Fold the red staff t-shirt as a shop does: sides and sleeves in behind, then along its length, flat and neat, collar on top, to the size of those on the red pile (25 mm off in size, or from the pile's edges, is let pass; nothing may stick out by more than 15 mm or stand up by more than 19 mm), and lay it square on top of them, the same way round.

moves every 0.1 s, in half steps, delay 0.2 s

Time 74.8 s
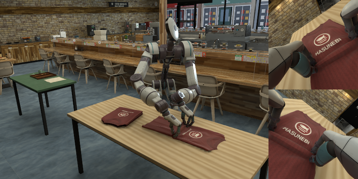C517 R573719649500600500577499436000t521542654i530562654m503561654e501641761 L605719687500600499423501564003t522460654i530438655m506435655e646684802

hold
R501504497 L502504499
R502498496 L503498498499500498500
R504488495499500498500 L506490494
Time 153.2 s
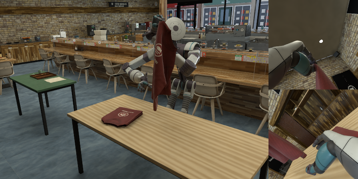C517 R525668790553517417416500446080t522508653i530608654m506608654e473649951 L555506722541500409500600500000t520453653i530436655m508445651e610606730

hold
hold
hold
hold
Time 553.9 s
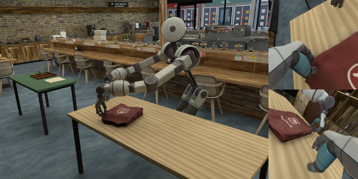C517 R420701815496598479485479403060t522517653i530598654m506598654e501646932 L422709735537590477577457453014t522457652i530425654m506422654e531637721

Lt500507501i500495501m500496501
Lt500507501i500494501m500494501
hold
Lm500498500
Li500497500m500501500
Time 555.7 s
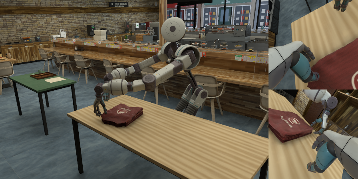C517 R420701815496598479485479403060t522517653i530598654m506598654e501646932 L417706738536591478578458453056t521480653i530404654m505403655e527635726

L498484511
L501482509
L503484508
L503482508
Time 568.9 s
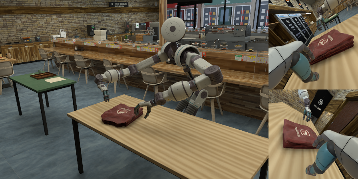C517 R420695797511596476531474409093t521502653i530615655m506615654e490645900 L507699701472595512587531462056t521480653i530404654m505403655e645607665

R512476500509534499500
R511476498509534499500m500502500e507486555
R511478498508534502500
R512476500508534502500
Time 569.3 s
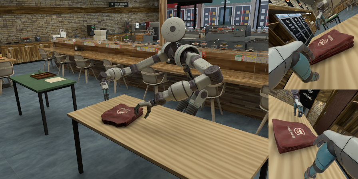C517 R422690797506598482504482402110t521493653i530623654m506623655e492644912 L507699701472595512587531462056t521480653i530404654m505403655e645607665

R512476500509534499500
R509474499509534499500
R509476499509534499500
R511476498509532499500
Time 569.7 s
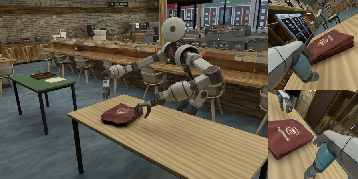C517 R424686797502599487482488402110t521493653i530623655m506623655e492639920 L507699701472595512587531462056t521480653i530404654m505403655e645607665

R511476498509532499500e494472516
R511476498509534499500
R509478499509532499500
R507482500507526500500
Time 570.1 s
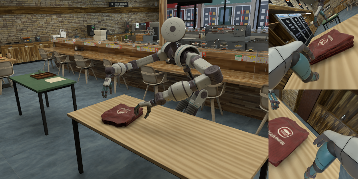C517 R426680797500600494458494409110t521493653i530623655m506623655e491634923 L507699701472595512587531462056t521480653i530404654m505403655e645607665

R506486498507522500500
R504488499506518498500
R503490498504514499500
R502492499503510501500
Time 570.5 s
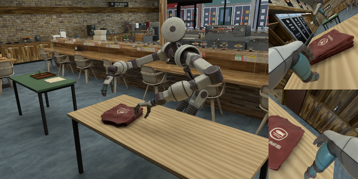C517 R428677797500600499442499419110t521493653i530623655m506623655e490632923 L507699701472595512587531462056t521480653i530404654m505403655e645607665

hold
hold
hold
L501498502502496499500t500502500i500498501m500498500
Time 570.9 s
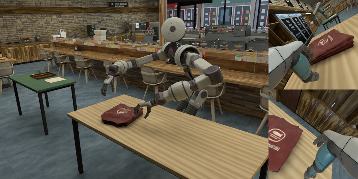C517 R428676797500600500439500420110t521493653i530623655m506623655e490631922 L507699701472595512587531462056t521480653i530404654m505403655e645607665

L502496506501494497500t500506500i500494501m500495500
L502492511499490496500t500509500i500492500m500492500
L502488513499488496500t500511500i500490500m500490500
L503486515502486496500t500511500i500490500m500489500
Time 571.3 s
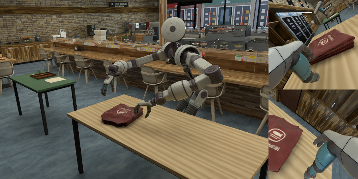C517 R428676797500600500440500420110t521493653i530623655m506623655e490631922 L508698702473596510590529468070t521487653i530397655m505397655e645605665

L504486517502484496500t500511500i500489500m500489500
L503484519501482494500t500511500i500489500m500489500
L504480521500478493500t500511500i500489500m500489500
L505480523500476493500t500508500
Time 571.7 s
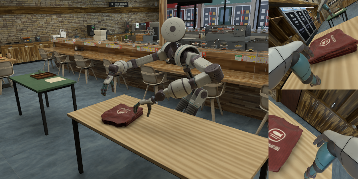C517 R428676797500600500440500420110t521493653i530623655m506623655e490631922 L509695706476597508594526479099t521501654i530382655m505382655e646603665

L503476527500474493500
L503476527501472490500
L503474527501470490500
L503474527501470490500
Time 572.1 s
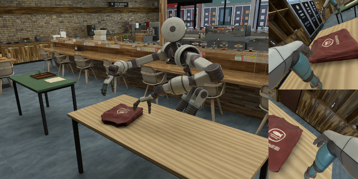C517 R428676797500600500440500420110t521493653i530623655m506623655e490631922 L510690711480598505598521496111t521508653i530377655m505377655e646603665

L504476528501472490500
L506476527499472491500
L506476527500472493500
L504476528502472492500
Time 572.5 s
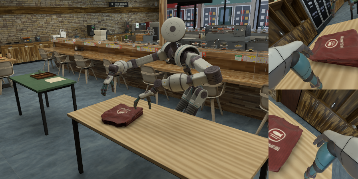C517 R428676797500600500440500420110t521493653i530623655m506623655e490631922 L511684717486599501597514521111t521508653i530377655m505377655e644609665

L504476528501472490500
L504476528500472488500
L504476528500472488500
L503476527499472491500
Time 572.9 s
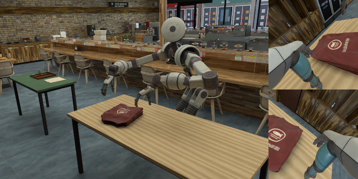C517 R428676797500600500440500420110t521493653i530623655m506623655e490631922 L512680722491600501592508539111t521508653i530377655m505377655e638621666

L504478524499476491500
L503482522499480491500
L502486518500482493500e453536512
L502490513500486493500e459520507
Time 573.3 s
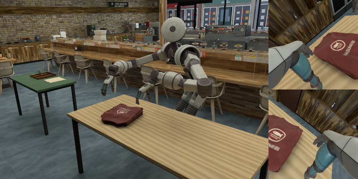C517 R428676797500600500440500420110t521493653i530623655m506623655e490631922 L513675727497600500583503555111t521508653i530377655m505377655e628634669

L500492512499490496500e468514506
L500494507499492496500
L501498504
hold
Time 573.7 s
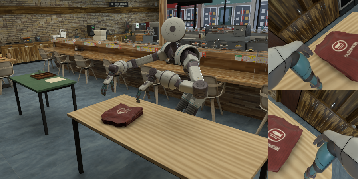C517 R428676797500600500440500420110t521493653i530623655m506623655e490631922 L514673729500600500578500563111t521508653i530377655m505377655e622638671

hold
hold
hold
hold
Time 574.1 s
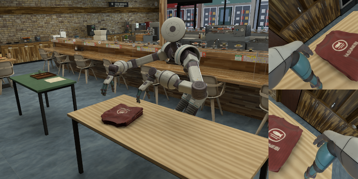C517 R428676797500600500440500420110t521493653i530623655m506623655e490631922 L514673729501600500578499563111t521508653i530377655m505377655e621638671

hold
hold
hold
hold
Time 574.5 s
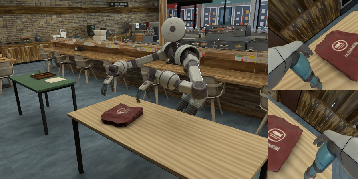C517 R428676797500600500440500420110t521493653i530623655m506623655e490631922 L514673729501600500578499563111t521508653i530377655m505377655e621638671

hold
hold
hold
hold
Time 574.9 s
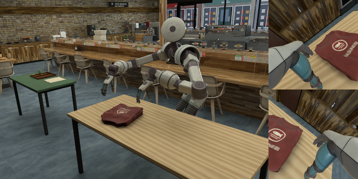C517 R428676797500600500440500420110t521493653i530623655m506623655e490631922 L514673729501600500578499563111t521508653i530377655m505377655e621638671

done
